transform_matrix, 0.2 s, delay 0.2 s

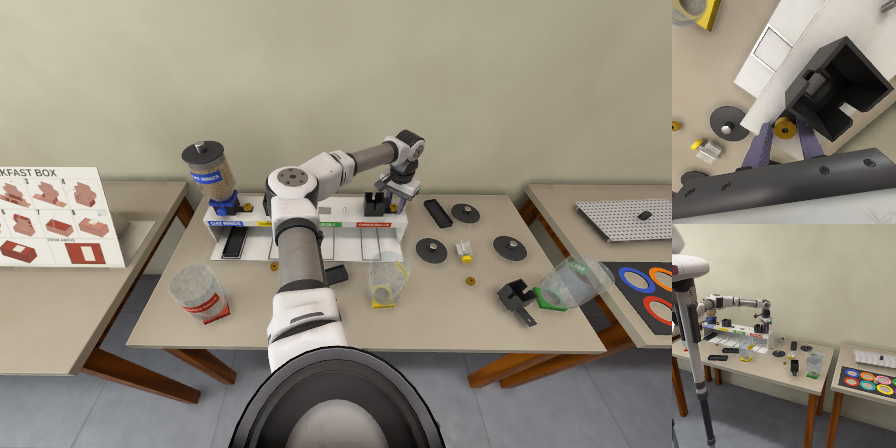R 837 -182 151, 1 -1 -100, 64 77 0, 34. Base. Head 1 49. Camera 248 1 734, 66 1 -75, 1 -100 0
matrix: -0.771 0.637 0.006 0.837 0.637 0.771 -0.007 -0.182 -0.010 -0.002 -1.000 0.151; gripper: 0.034
base: 0.000 0.000 0.000
head: 0.009 0.848

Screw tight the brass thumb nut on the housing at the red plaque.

matrix: -0.959 0.284 0.009 0.838 0.284 0.959 -0.005 -0.182 -0.010 -0.002 -1.000 0.150
